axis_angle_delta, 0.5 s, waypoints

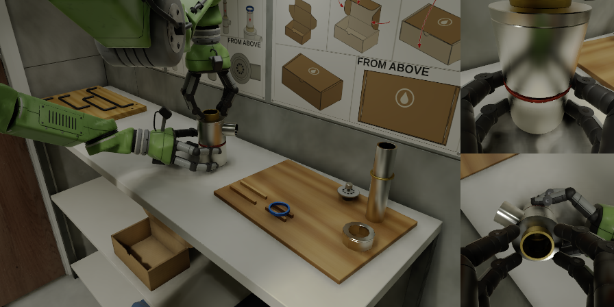R 585 -44 136, 0 0 -100, -74 68 0, 36, tips 19 -26 146, 18 26 146, -18 26 146, -18 -26 146. L 585 -41 32, 62 -74 -26, -77 -64 -1, 56, tips 19 37 146, 18 -36 146, -18 -36 146, -18 38 146. Base. Camera -93 -475 426, 78 44 -45, 48 -88 -3

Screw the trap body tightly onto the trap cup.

right position: 0.0 0.0 0.0; rotation: 0.00 0.00 1.00 59.7; thumb: 0.1 -0.1 0.0; index: 0.0 0.0 0.0; middle: 0.0 0.0 0.0; ring: 0.0 0.0 0.0
left position: -0.1 0.0 0.1; rotation: -0.93 -0.37 0.02 1.1; gripper: 4.2; thumb: 0.0 -3.3 -1.1; index: 0.2 4.7 -2.0; middle: 0.2 4.7 -1.9; ring: 0.2 -4.6 -1.9
base: 0.0 0.0 0.0
